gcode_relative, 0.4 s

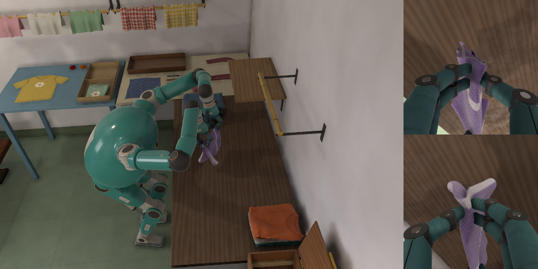R 444 -96 974, 20 -7 -98, -90 38 -21, 5, tips 0 -16 144, 12 7 145, -12 6 146. L 493 39 974, 20 -7 -98, 90 -38 21, 5, tips 0 16 145, 12 -6 146, -12 -7 146. Base. Camera 580 -1342 2170, -9 74 -67, 100 7 -5

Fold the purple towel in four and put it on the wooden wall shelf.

T1 G91 G1 X6.6 Y5.2 Z26.0 A-2.2 B-5.3 C7.5 S0.0
T2 G91 G1 X-11.7 Y9.0 Z26.8 A-1.8 B-5.1 C7.2 S0.4
